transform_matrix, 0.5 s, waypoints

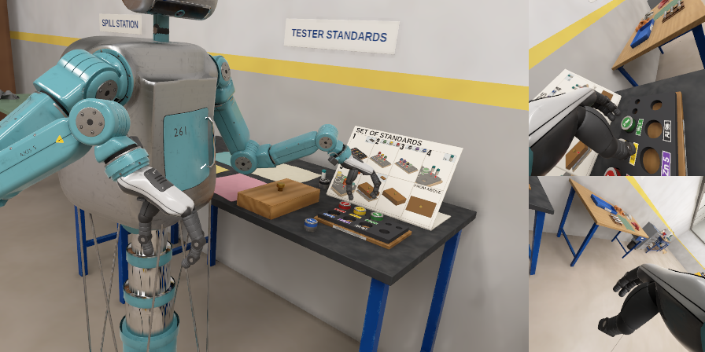R 330 -381 227, 0 0 -100, 99 10 0, 56, tips 15 11 125, 21 82 125, 4 82 125. L 509 418 113, 14 7 -99, -89 -44 -16, 56, tips 15 -11 125, 21 -83 125, 4 -82 126. Base. Camera 672 -874 548, -35 89 -30, 92 39 8
right matrix: -0.102 0.995 -0.001 0.330 0.995 0.102 -0.001 -0.381 -0.001 -0.001 -1.000 0.227; gripper: 0.056; thumb: 0.015 0.011 0.125; index: 0.021 0.082 0.125; middle: 0.004 0.082 0.125
left matrix: 0.440 -0.887 0.141 0.509 -0.898 -0.435 0.067 0.418 0.002 -0.155 -0.988 0.113; gripper: 0.056; thumb: 0.015 -0.011 0.125; index: 0.021 -0.083 0.125; middle: 0.004 -0.082 0.126
base: 0.000 0.000 0.000

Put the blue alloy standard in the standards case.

right matrix: -0.102 0.995 -0.004 0.330 0.995 0.102 -0.001 -0.381 0.000 -0.004 -1.000 0.227; thumb: 0.015 0.010 0.124
left matrix: 0.491 -0.871 0.005 0.386 -0.871 -0.491 -0.002 0.321 0.004 -0.004 -1.000 0.101; gripper: 0.057; middle: 0.004 -0.083 0.126
